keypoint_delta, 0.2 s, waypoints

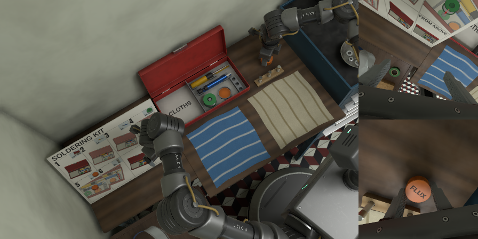R 197 1403 755, 0 100 0, 43 0 90, 48. L -211 1203 309, 0 100 0, 67 0 74, 110. Base. Camera 1428, -12 94 33, 99 13 0

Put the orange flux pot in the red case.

R499486499503500507498500495 L500500500500500500500500500 B500500500
